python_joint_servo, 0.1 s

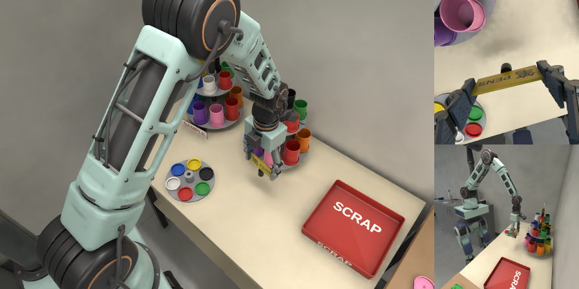R joints -14 41 2 107 -2 32 12, 487 122 156, -1 0 -100, 8 -100 0, 88. Torso joints 446. Base. Camera 114 -249 905, 33 53 -78, 81 -58 -6
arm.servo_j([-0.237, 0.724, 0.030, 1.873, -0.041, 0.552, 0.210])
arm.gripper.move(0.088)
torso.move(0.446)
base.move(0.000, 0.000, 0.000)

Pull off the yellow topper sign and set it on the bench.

arm.servo_j([-0.226, 0.805, 0.029, 1.911, -0.055, 0.431, 0.187])
arm.gripper.move(0.076)
